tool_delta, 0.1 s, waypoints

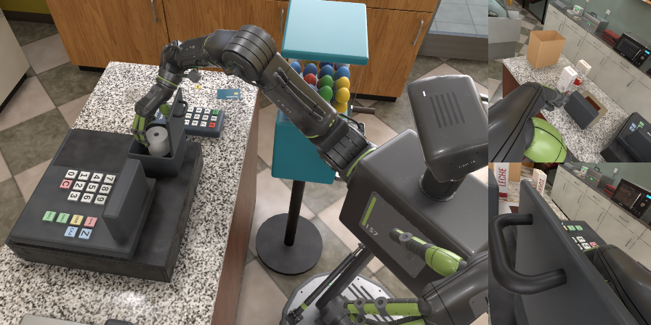R -237 815 736, 4 93 -36, -79 -19 -58, 54, tips 15 11 125, 24 81 125, 6 80 125, -10 42 56, -22 42 51. L 164 485 211, -63 57 53, 60 -9 80, 96, tips 15 12 123, 21 -106 124, 4 -106 125, -13 -107 122, -28 -104 102. Camera 1019, 0 78 62, 100 0 0

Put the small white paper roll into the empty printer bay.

R488491538500500500485t501517498i499490499m500492498r500500500l501499500 L500501500500500500500
